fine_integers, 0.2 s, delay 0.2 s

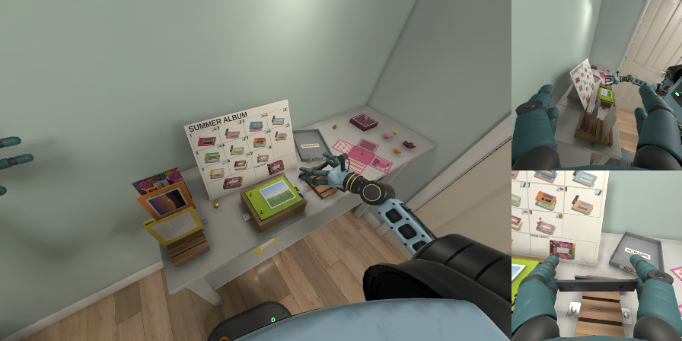R 481 -395 91, 91 19 -36, 23 -97 8, 99, tips 19 -60 133, 19 54 134, -19 65 131, -19 -65 130. L 473 302 363, 22 -97 -15, -93 -25 26, 112, tips 19 66 131, 19 -66 131, -19 -66 131, -19 66 131. Base. Head -20 49. Camera 125 -27 590, 62 -23 -75, -34 -94 0
48073,-39519,9075,-25072,-3664,-17382,9863,1858,-6035,13251,1857,5448,13389,-1857,6515,13063,-1857,-6524,13044,47316,30218,36346,15864,-9584,11049,11170,1856,6612,13103,1857,-6614,13101,-1857,-6614,13101,-1857,6616,13100,0,0,0,-3500,8496

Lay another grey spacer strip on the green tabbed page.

47898,-36011,12673,-26304,-7989,-14865,9835,1858,-6040,13247,1857,5409,13397,-1857,5433,13355,-1857,-5387,13335,47329,30242,36350,15865,-9589,11056,11170,1856,6612,13103,1857,-6616,13100,-1857,-6616,13100,-1857,6616,13100,-2,1,2,-3498,8495
